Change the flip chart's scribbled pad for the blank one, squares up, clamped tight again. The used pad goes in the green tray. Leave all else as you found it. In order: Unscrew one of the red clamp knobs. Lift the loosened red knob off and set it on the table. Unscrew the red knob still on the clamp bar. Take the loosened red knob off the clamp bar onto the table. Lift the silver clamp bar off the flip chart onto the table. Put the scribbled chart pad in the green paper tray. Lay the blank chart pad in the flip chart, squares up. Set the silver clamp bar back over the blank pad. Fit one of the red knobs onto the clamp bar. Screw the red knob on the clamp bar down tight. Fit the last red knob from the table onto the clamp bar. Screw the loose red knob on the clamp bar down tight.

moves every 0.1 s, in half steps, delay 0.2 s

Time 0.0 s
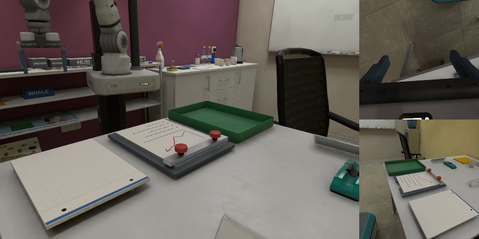C519 R378531456500600500589500547110e401412524

hold
B503500500
B512500500
B522500500
B532500500
B539500499
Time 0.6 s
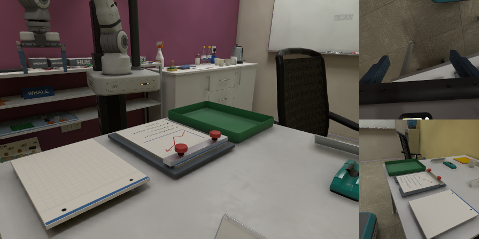C519 R380531454500600500589500546110e402412522

B542500499
B542500499
B539500499
B533500499
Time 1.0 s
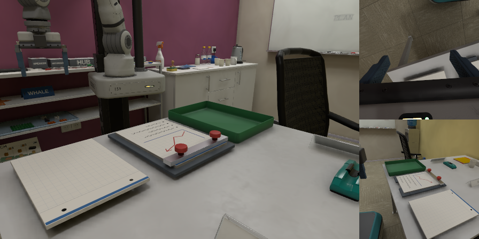C519 R388532438500600500589500546110e409412508

B525500499
B514500499
hold
hold
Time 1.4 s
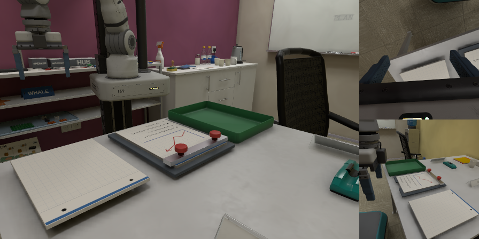C519 R394532427500600501589500546110e416412495

hold
hold
hold
R504500498500504500460 B500500500
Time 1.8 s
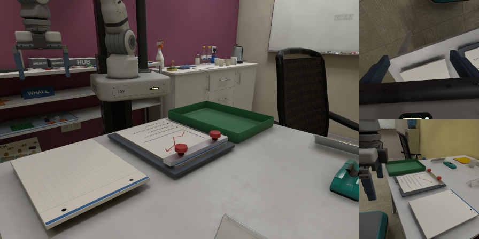C519 R394532427500600500589500546110e416412494

R525506490500530500460
R550514477500556500460
R572518467500570500460
R585520462500572500460
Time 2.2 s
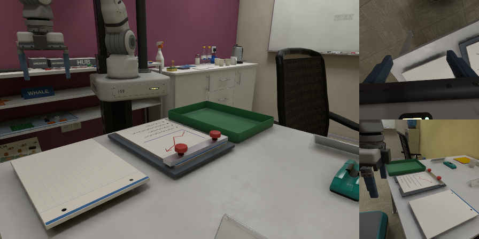C519 R398532425500600500595500533094e417413493

R593524460500572498465
R593524458500572498500
R593524458500572500500
R593524458498572500500
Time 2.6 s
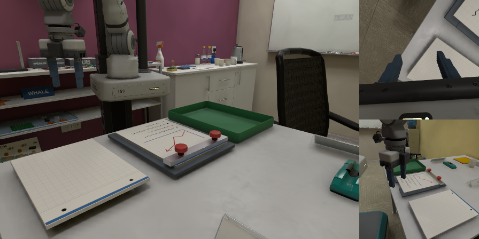C519 R416537418500600501598500480058e423415487

R593524458498572498500
R593522458498572498500
R593522458500572498500
R593524458500572498500
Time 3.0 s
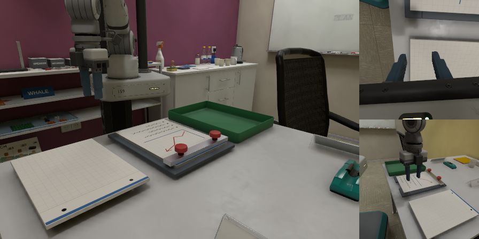C519 R437542409500600500574500432045e431420478

R593524458500572498500
R593524458498570500500
R593522458498570500500
R593522458500572498500
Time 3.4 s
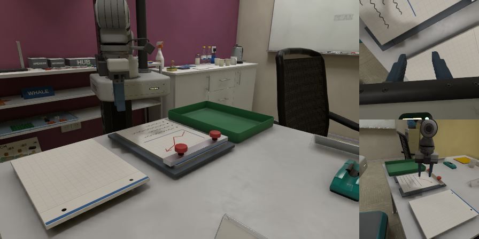C519 R457548400500600501529501404045e441426470

R593524458500572498500
R593524460498572500500
R591522460498572500500
R587522460500572498500
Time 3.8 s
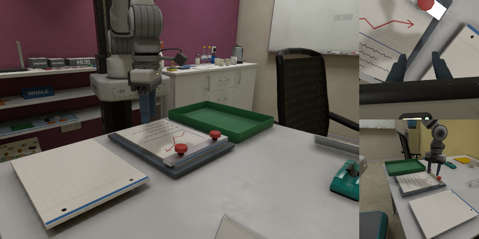C519 R478553392500600500476500403045e452436462

R577520465500572498500
R562516474500566500500
R535506486498542500500
R510502495
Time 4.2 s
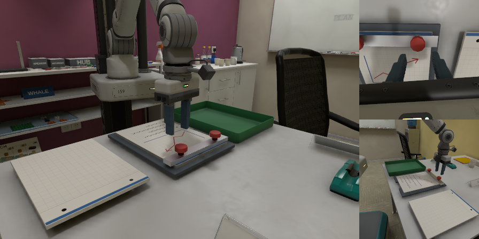C519 R496558384500600500430500429045e462447456

hold
hold
R492508503
R484516505
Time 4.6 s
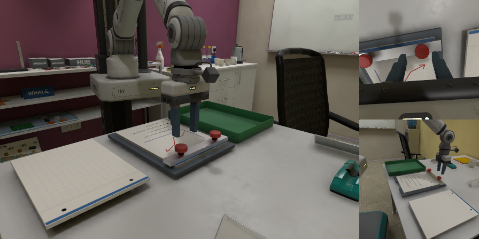C519 R499558383500600500422500438045e464450455

R486524503
R494528500
R498534500
R500534500
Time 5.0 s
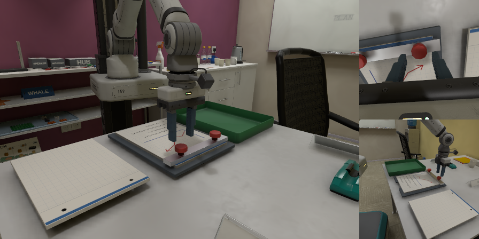C519 R496562384500600499422500438045e464451454

R500530500
R500522500
R500512500
R500508500
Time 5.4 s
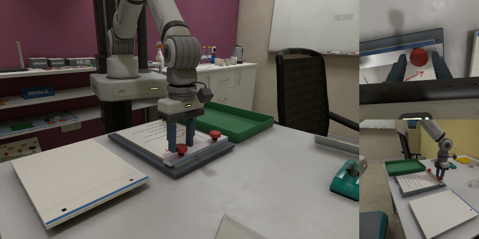C519 R496569383500600500422500438045e465455452

hold
hold
R500498500500500500476
hold
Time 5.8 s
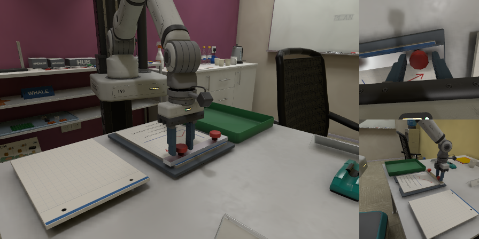C519 R496571383500600500422500438045e465456451

hold
hold
R498500500
hold
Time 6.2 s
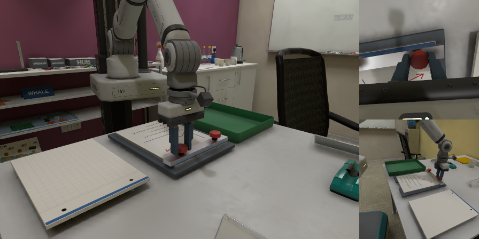C519 R496571383500600500422500438032e465456451

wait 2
R498500500500450500500
R498500500500400500500
R498500500500382500500
R498498500500380500500
